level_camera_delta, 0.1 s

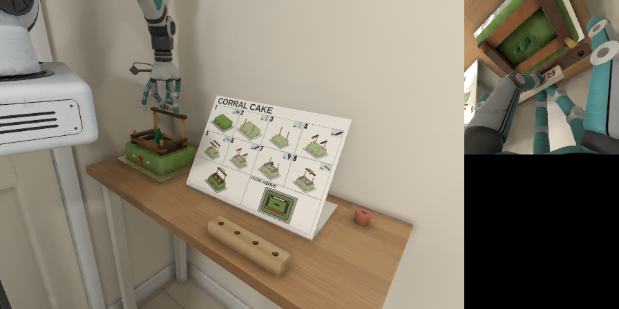R -229 226 976, -1 100 0, 63 0 77, 5, tips 0 -10 147, 89 -29 145, 6 8 147, -7 9 147, -89 -29 145. Base. Camera 1257, 1 39 92, 100 -3 0

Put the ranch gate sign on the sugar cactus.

R499503500500501500495t499507496i501500500m495494496r504496497l500500500 B500500500
